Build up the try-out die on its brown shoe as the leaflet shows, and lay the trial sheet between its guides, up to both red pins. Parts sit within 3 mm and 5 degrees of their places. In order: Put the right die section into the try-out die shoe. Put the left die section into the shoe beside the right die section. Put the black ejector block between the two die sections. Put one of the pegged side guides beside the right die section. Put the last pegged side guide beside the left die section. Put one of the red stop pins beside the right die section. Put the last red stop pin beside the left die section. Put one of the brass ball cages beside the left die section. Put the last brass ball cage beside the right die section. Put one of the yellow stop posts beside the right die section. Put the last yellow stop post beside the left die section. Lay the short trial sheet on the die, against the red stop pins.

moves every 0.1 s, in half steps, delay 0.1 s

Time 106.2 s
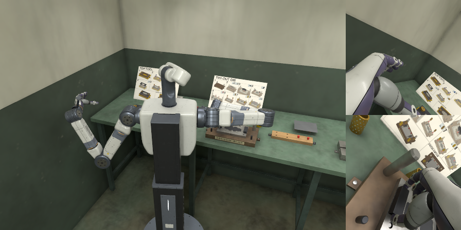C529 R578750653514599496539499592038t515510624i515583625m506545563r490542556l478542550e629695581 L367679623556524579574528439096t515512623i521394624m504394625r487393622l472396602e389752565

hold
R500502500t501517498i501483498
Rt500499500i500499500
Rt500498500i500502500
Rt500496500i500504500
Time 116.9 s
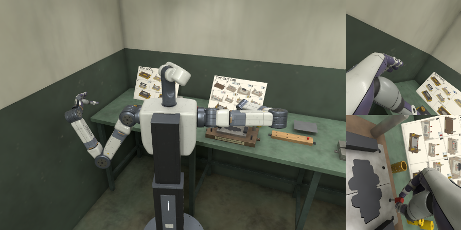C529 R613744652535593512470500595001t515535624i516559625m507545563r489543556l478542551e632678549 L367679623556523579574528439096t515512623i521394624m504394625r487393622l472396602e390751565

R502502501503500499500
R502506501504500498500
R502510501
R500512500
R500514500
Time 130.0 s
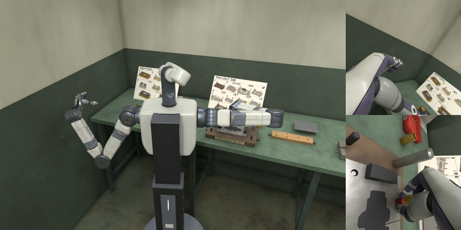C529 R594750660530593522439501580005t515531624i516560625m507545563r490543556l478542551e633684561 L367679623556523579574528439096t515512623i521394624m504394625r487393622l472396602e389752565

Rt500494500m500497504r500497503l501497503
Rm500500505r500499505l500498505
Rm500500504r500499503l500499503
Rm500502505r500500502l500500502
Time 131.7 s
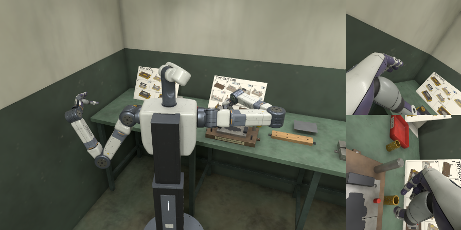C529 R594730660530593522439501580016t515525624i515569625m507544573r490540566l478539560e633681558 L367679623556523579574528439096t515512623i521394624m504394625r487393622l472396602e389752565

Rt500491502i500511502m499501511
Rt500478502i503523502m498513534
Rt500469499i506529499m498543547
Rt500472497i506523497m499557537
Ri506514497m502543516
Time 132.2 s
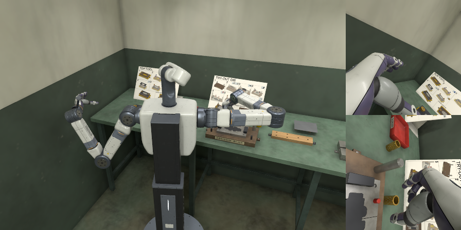C529 R594730660530593522439501580055t515505626i518592627m504558610r490540566l478539560e633681558 L367679623556523579574528439096t515512623i521394624m504394625r487393622l472396602e389752565

Rm502524501
hold
hold
R495482504501504503500t500516501i500488501m500488500
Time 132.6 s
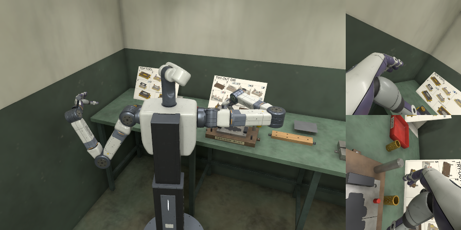C529 R594730660530593522439501580096t515488623i524606624m506606625r490540566l478539560e633681558 L367679623556523579574528439096t515512623i521394624m504394625r487393622l472396602e389752565

R489464512501508506500
R475458527499516512500t500513500i500488500m500488500
R463466538498524518500t500512500i500489500m500488500e500508555
R455476547500530522500t500507500i500489500m500488500e496506564
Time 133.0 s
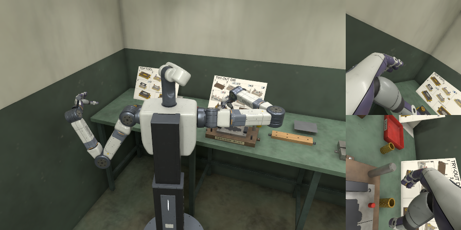C529 R590723664526595520447497585072t515504624i524591625m506592625r490540566l478539560e633683565 L367679623556523580574528439096t515512623i521394624m504394625r487393622l472396602e390751565

R456486548500530522500t500505500i500499500m501500500e491510564
R455492547500530522500t501509500i500499500m500499500r500500498l501500498
R455494547499530523500t500501500i500499500m500498500r500500499l501500499
R455498547499532523500t500504500i500495500m500494500r500500499l500500499
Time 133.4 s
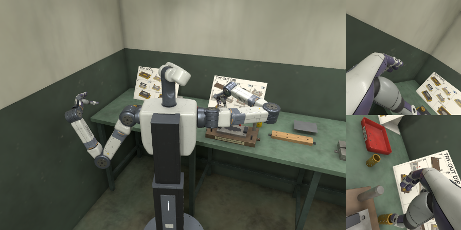C529 R580720673514598515468490594056t515514624i524585626m506585625r490540565l479539559e630685579 L367679623556523579574528439096t515512623i521394624m504394625r487393622l472396602e389752565

R455500547500532522500t500497500i500497500m500497500r500500501l500500501
R455500547502530523500t500498500
R454500544502530523500
R454502544500530522500
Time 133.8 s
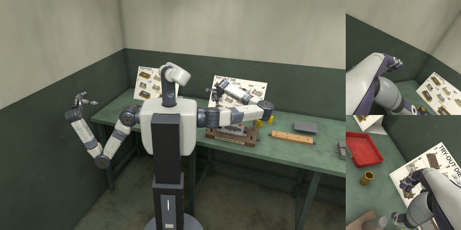C529 R570720683500599513492487599053t515513624i524582626m506581626r490540566l479539560e626689592 L367679623556524579574528439096t515512623i521394624m504394625r487393622l472396602e389752565

R456504545500530522500
R455510547500530522500
R456520545500530522500
R454536544500530522500
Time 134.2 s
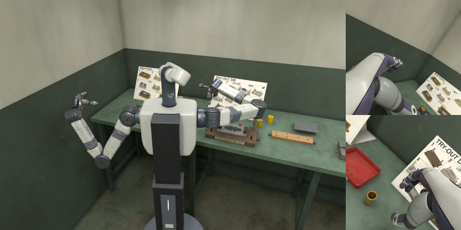C529 R561721692488598513513488598054t515512624i524582626m506581626r490540566l479539560e621692601 L367679623556524579574528439096t515512623i521394624m504394625r487393622l472396602e389752565

R455552542500530522500
R465572535501524517500e470538528
R476584522501516513500e478536514
R488572511500508507500
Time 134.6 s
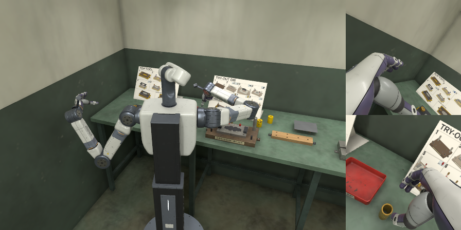C529 R551734701476595517536493593054t515512624i524582626m506581626r490540566l479539560e612701611 L367679623556524579574528439096t515512623i521394624m504394625r487393622l472396602e389752565

R497552505501504503500
R499524502
R498510499
hold
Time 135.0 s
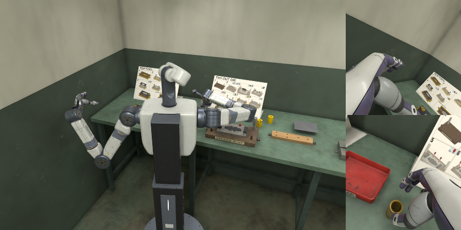C529 R549744702474595518539494592054t515512624i524582626m506581626r490540566l479539560e611704611 L367679623556523579574528439096t515512623i521394624m504394625r487393622l472396602e389752565

hold
R501510498t500504500i500496500m500496500
R501524496i500498500m500498500r500500499l500500499
R499536497i500497500m500497500r499500500l501500500
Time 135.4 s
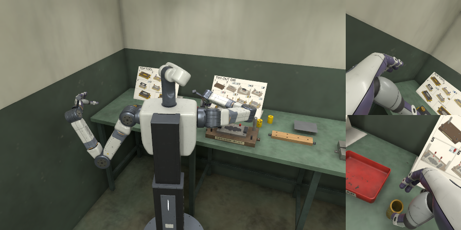C529 R549744702474595518539493592052t515513624i524581626m506580626r490540566l479539560e611704610 L367679623556523579574528439096t515512623i521394624m504394625r487393622l472396602e389752565

R499540497t500503500m500498500r499500500l500500499
R500536500t500499500i500499500m500499500r500500501l500500501
R500528500t499500500i500499500
R500516500t500499500
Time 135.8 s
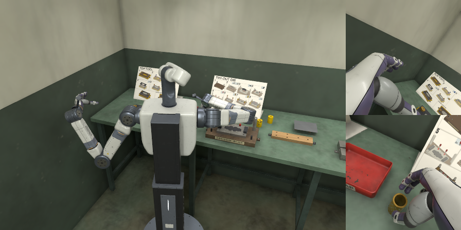C529 R549752702474595518539493592046t515517624i524578626m506577626r490540566l479539559e610708609 L367679623556523579574528439096t515512623i521394624m504394625r487393622l472396602e389752565

hold
Rl500500499
hold
Rt500505500i500495500m500495500
hold
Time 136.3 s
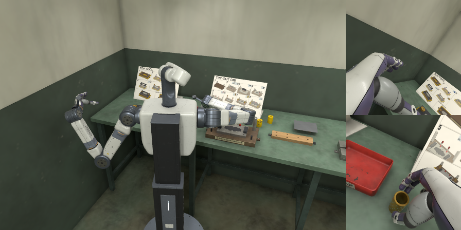C529 R549754702474595518539493592044t515517624i523576626m506576626r490540566l478539559e610709609 L367679623556523579574528439096t515512623i521394624m504394625r487393622l472396602e389752565

Rt500505500i500494500m500495500
Rt500504500i500494500m500495500
Rt500504500i500494500m500495500
Rt500504500i500494500m500495500
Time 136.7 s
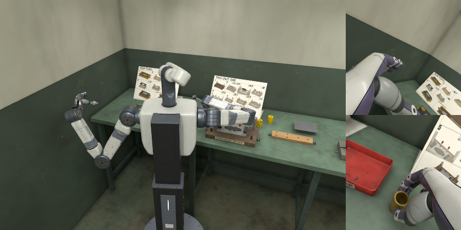C529 R549754702474595518539493592031t515523624i524569626m506569626r490540566l478539559e610709609 L367679623556523579574528439096t515512623i521394624m504394625r487393622l472396602e389752565

Rt500504500i500499500m500495500
Rt500499500m500497500
Rt501512498i499492498m500495498r500500498l501500499
Rt502523493i498486496m500490495r500500497l501500497
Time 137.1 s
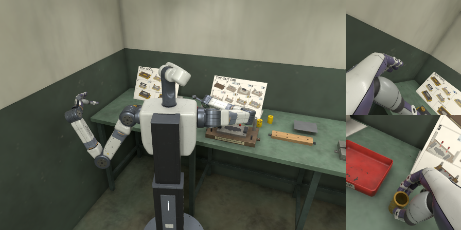C529 R549754702474595518539493592028t515523625i524567626m506567626r490540566l479539559e610709609 L367679623556523579574528439096t515512623i521394624m504394625r487393622l472396602e389752565

R498498499t502523493r500500497
R500480500t502523493i499487496m500489496r500500497l501500497
R500458500r500500497
R501428498t502524493i498486496r500500497l501501498e511462505
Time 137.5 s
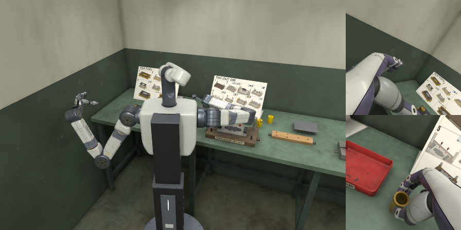C529 R549752702474595518539493592026t515525624i524566626m507566625r490540562l479539556e610708609 L367679623556524579574528439096t515512623i521394624m504394625r487393622l472396602e389752565

R506408492t502526492i497486496m499488496r500500497l500500498
R517398478t503529490i497484495m499487494l500500498
R530404462t504532489i498483495m499485494r500501497l500500498
R544416445l500501498
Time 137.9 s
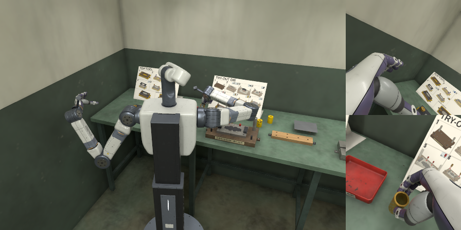C529 R553731697474595518539493592026t515525624i524566626m506566625r490540559l479540553e615698607 L367679623556523579574528439096t515512623i521394624m504394625r487393622l472396602e389752565

R554430433t504532488
R559442426r500501499l500501499
R560448424
R560456424
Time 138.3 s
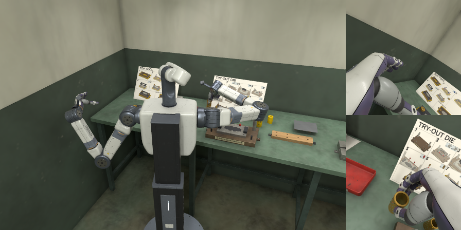C529 R563719684474595518539493592025t515525624i525566626m506566625r490541557l479541551e623693596 L367679623556523579574528439096t515512623i521394624m504394625r487393622l472396602e389752565

R555470428i496483494r499501499l500501499
R539498449
R520520473
R507520493
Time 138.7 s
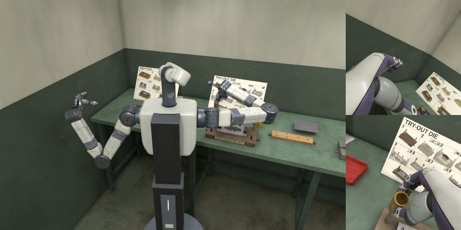C529 R573716671474595518539493592025t515525624i524566626m506566625r490542556l478542551e631687577 L367679623556523580574528439096t515512623i521394624m504394625r487393622l472396602e389752565

R503508499
hold
hold
R500504500498500496500
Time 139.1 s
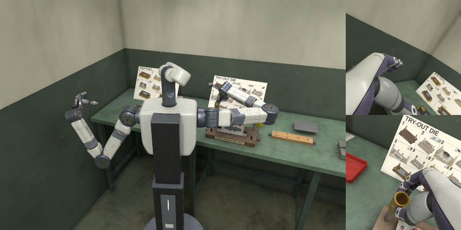C529 R574717671474595518539493592025t515525624i524566626m506566625r490542556l478542551e631687576 L367679623556524579574528439096t515512623i521394624m504394625r487393622l472396602e389752565

R499508502496500495500
R499510502
R499510502
R500514500
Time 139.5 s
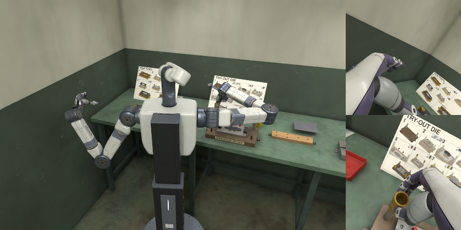C529 R574719671476596516539494592025t515525624i524566626m506566625r490542556l478542551e630688578 L367679624556524579574528439096t515512623i521394624m504394625r487393622l472396602e389752565

R500518500
R501530498
R500542500t505531489i497482494r500501500e502502494
R498550499
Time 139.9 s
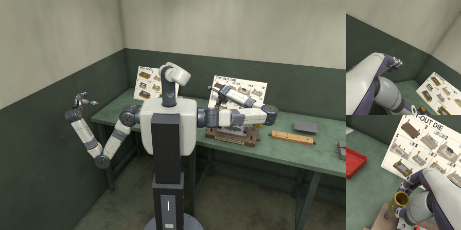C529 R574726671476596516538494592025t515525624i524566626m506566625r490542556l478542551e630689577 L367679623556524579574528439096t515512623i521394624m504394625r487393622l472396602e389752565

R500552500
R501556498
R500552500
R500550500
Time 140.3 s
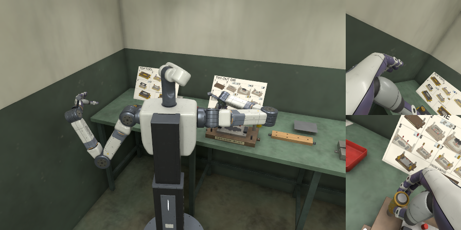C529 R574736671476596516539494592025t515525624i523566626m506566625r490543556l478542550e630691577 L367679623556523579574528439096t515512623i521394624m504394625r487393622l472396602e389752565

R500546500
R501534498
R498522499
R498510499
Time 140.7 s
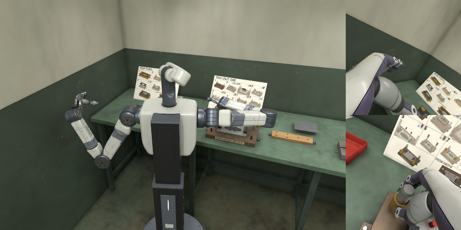C529 R574745671476596516539494592025t515525624i523566626m506565625r490543556l478542550e630694577 L367679623556524579574528439096t515512623i521394624m504394625r487393622l472396602e389752565

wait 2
R500502500t503524493i498486496m500489496
Rt501508498i499495499m500496499
Rt500499500i500501500m500501500
Rt500497500i500503500m500503500
Rt500496500i500505500m500505500
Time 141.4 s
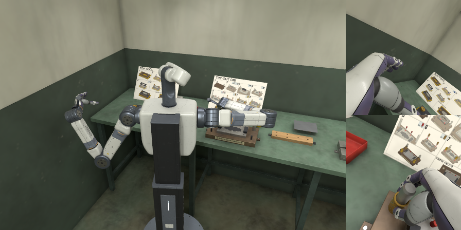C529 R574745671476596516539494592030t515523624i524568626m506568626r490543556l478542550e630694577 L367679623556523579574528439096t515512623i521394624m504394625r487393622l472396602e389752565

Rt500489500i500513499m500513500r500498503l500499504
Rt500492500i500510499m500510500r500497504l500499503
R500500500t500496500m501506500r500498506l501498505
Ri500501500l500499502
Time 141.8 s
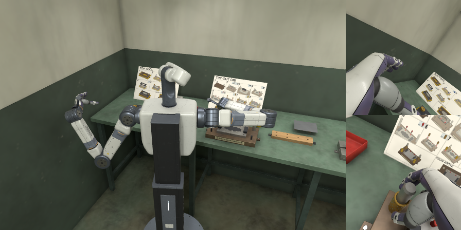C529 R574746671476596516539494592049t515514625i524579625m506579626r490540560l478541554e630694577 L367679623556523579574528439096t515512623i521394624m504394625r487393622l472396602e389752565

Rt500501500i500499500l500500502
Rr500500502l500500502
Rr500500502
Rr500500502l501500502
Rr500500502
Rl500500501
R500496500t500497500i500503500m500503500l500500501
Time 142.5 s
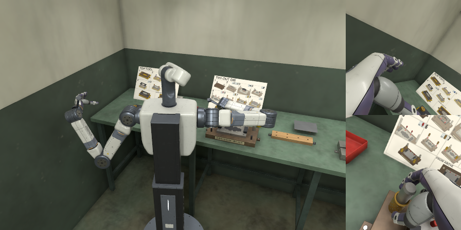C529 R574746671476596516539494592048t515515624i524578625m506579626r490540566l478540558e630694577 L367679623556523579574528439096t515512623i521394624m504394625r487393622l472396602e389752565

R500482500
R500464500
R500446500l501499501
R500436500
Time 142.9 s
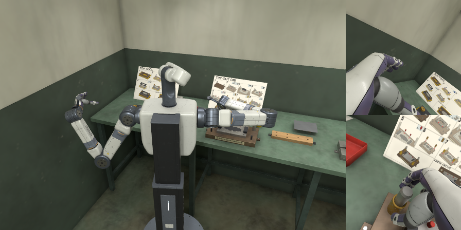C529 R574740671476596516539494592054t515513624i524581625m507582626r490540566l478540559e630693576 L367679623556523579574528439096t515512623i521394624m504394625r487393622l472396602e389752565

R500432500
R502434501
R515442503500510500500
R532456507500520500500
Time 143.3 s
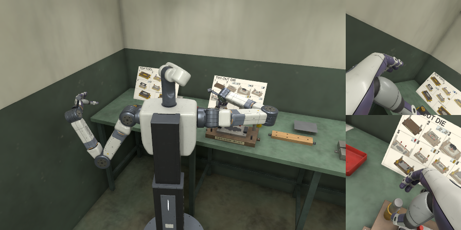C529 R574726671476596517539494592054t515512624i524581625m507582626r490540566l479539560e630690577 L367679623556523579574528439096t515512623i521394624m504394625r487393622l472396602e389752565

R544478510502530501500e499490502
R549500513502534501500e501494503
R553510514502536501500
R553512514500538500500
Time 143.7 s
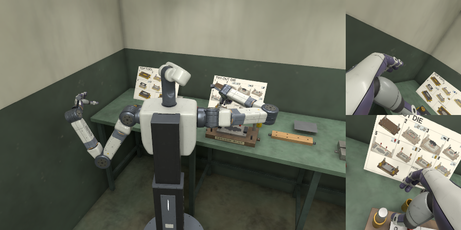C529 R585723674480595523561493579054t515512624i524581625m507582626r490540566l479539560e631688577 L367679623556523579574528439096t515512623i521394624m504394625r487393622l472396602e389752565

R552510513500538500500
R552514513503536499500
R551524514503536499500
R549538513500536500500
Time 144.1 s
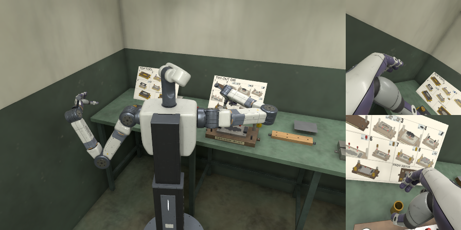C529 R595725677486595528578493562054t515512624i524581625m507582626r490540566l479539560e630689579 L367679623556523579574528439096t515512623i521394624m504394625r487393622l472396602e389752565

R538562511500528500500
R526576508501518498500
R512568503500510500500
R506548499500504500500
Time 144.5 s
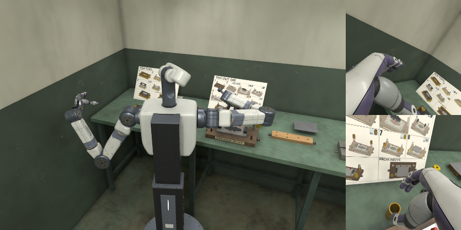C529 R602739679492595530588493547054t515512624i524581625m507582626r490540566l479539560e629693581 L367679623556524579574528439096t515512623i521394624m504394625r487393622l472396602e389752565

R501524498
R500508500
hold
hold
R500512500t500504500i500496500m500496500
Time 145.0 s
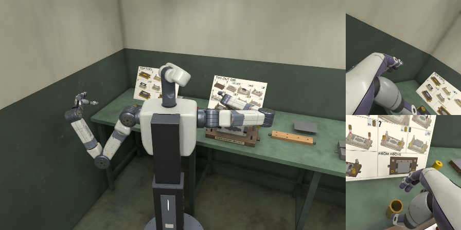C529 R603744679492595530589493546054t515512624i524581625m507582626r490540566l479539560e629695581 L367679623556523579574528439096t515512623i521394624m504394625r487393622l472396602e389752565

R497526501t501508499m500496499r500500499l500500499
R497536501t500503500m500497500r500501500l500501500
R500538500t501511499i500494500m500494499r500500499l500500499
R500536500t500499500i500499500m500499500r500500501l500500501
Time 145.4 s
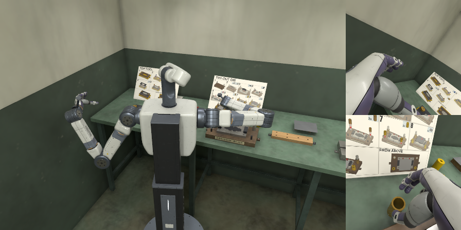C529 R602748679492595530589493546045t515518624i524578625m506578625r490540566l479539559e628697582 L367679623556523579574528439096t515512623i521394624m504394625r487393622l472396602e389752565

R500528500i500501500
R501516498
hold
R500500500
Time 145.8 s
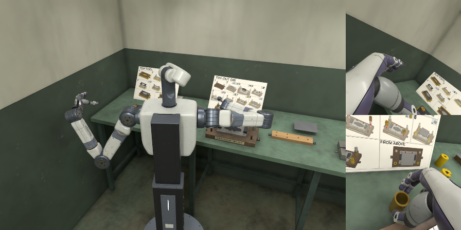C529 R603754679492595530589493546044t515517624i524577625m507577625r490540567l479539560e628699582 L367679623556523579574528439096t515512623i521394624m504394625r487393622l472396602e389752565

Rl500500499
Rt500505500i500495500m500495500
hold
Ri500495500m500495500
Rt500503500i500495500m500495500
